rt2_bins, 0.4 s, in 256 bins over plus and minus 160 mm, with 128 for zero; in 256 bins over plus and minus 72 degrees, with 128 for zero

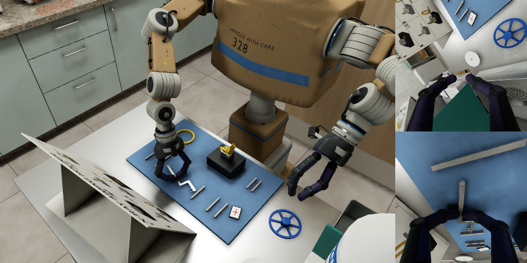R 486 9 17, 10 28 -95, -96 29 -1, 2, tips 0 -11 130, 0 8 131. L 432 353 217, 66 -14 -74, -60 49 -63, 17, tips 0 17 146, 0 -16 146. Base. Camera 864 452 768, -53 -49 -69, -68 74 0

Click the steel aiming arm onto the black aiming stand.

0 118 121 158 130 125 129 255 128 128 127 128 128 127 128 128 128 128 128 128 222 128 128 128 128 128 128 128 128 128
